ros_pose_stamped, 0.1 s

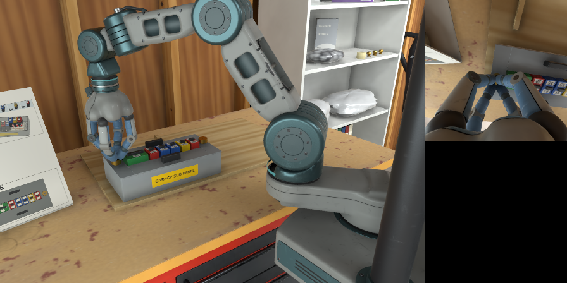R 550 344 110, 1 0 -100, -65 -76 0, 7, tips 0 -13 158, 12 0 158, 0 13 158, -12 0 158. Base. Camera -246 622 476, 75 -54 -39, -59 -81 -1
pose: {position: {x: 0.5502, y: 0.3444, z: 0.1101}, orientation: {x: 0.938, y: -0.346, z: 0.004, w: 0.001}}
gripper: {position: 0.0070}
thumb: {thumb_x: 0.0000, thumb_y: -0.0131, thumb_z: 0.1580}
index: {index_x: 0.0118, index_y: 0.0000, index_z: 0.1581}
middle: {middle_x: 0.0000, middle_y: 0.0129, middle_z: 0.1579}
ring: {ring_x: -0.0122, ring_y: 0.0000, ring_z: 0.1575}
base: {forward: 0.0000, left: 0.0000, turn_left: 0.000}

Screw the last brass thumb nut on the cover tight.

pose: {position: {x: 0.5492, y: 0.3447, z: 0.1102}, orientation: {x: 0.955, y: -0.297, z: 0.000, w: 0.002}}
gripper: {position: 0.0042}
thumb: {thumb_x: 0.0000, thumb_y: -0.0124, thumb_z: 0.1574}
index: {index_x: 0.0180, index_y: 0.0000, index_z: 0.1608}
middle: {middle_x: 0.0000, middle_y: 0.0120, middle_z: 0.1579}
ring: {ring_x: -0.0115, ring_y: 0.0000, ring_z: 0.1572}
